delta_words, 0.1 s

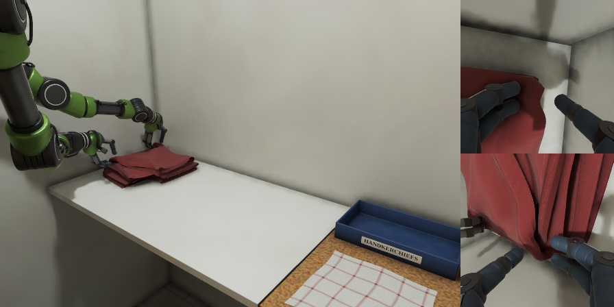R -487 504 1354, 28 73 62, -49 67 -56, 31, tips 0 -25 146, 12 23 147, -12 23 147. L -341 516 1558, -4 92 38, 61 -28 74, 40, tips 0 29 146, 12 -28 147, -12 -28 147. Base. Camera 588, 0 34 94, 100 1 0

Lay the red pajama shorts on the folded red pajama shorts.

R up 3 ccw 1 tipright 1 open 1t500500500i500500500m500500500 L up 3 tipaway 0 close 1t500500500i500501500m500501500 B500500500
